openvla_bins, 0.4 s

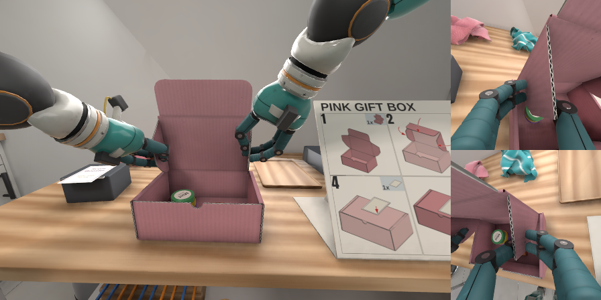R 55 4 332, -31 64 70, 94 30 15, 0, tips 0 -9 145, 12 6 146, -12 5 145. L -153 19 363, 27 32 91, 96 -15 -23, 0, tips 0 9 145, 12 -5 146, -12 -5 145. Base. Head 0 15. Camera 250, 0 -97 -26

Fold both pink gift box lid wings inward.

129 140 122 160 118 126 0 128 128 128 128 128 128 128 128 128 126 137 125 160 139 131 0 128 128 128 128 128 128 128 128 128 128 128 128 128 128
